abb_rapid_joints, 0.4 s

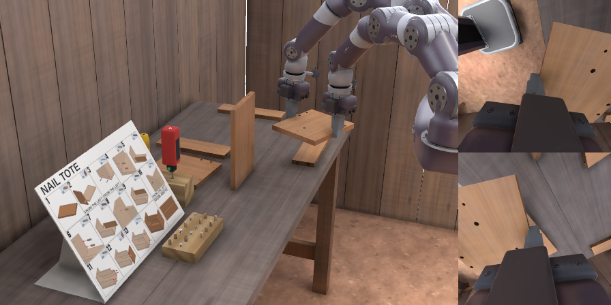R joints 10 57 10 74 0 37 -75, 554 -277 910, 4 -1 -100, 90 -43 4, 0. L joints -50 52 30 50 1 49 114, 386 -199 910, -3 2 -100, 90 -43 -3, 0. Torso joints 781. Base. Camera 67 1565 1663, 32 -85 -42, -93 -36 0
T_ROB_R: MoveAbsJ [9.9,56.7,10.2,73.5,-0.3,37.3,-74.5], vmax, fine, tool0;
T_ROB_R: g_MoveTo 0.0;
T_ROB_L: MoveAbsJ [-49.7,51.7,30.5,49.9,0.8,49.4,113.9], vmax, fine, tool0;
T_ROB_L: g_MoveTo 0.0;
Set_torso [781.0];
Set_base [0.0,0.0,0.0];

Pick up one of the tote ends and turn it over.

T_ROB_R: MoveAbsJ [9.8,56.4,10.4,74.3,0.2,38.5,-74.8], vmax, fine, tool0;
T_ROB_R: g_MoveTo 0.1;
T_ROB_L: MoveAbsJ [-49.6,51.1,30.5,49.9,0.1,47.9,114.1], vmax, fine, tool0;
Set_base [-5.0,3.0,0.0];
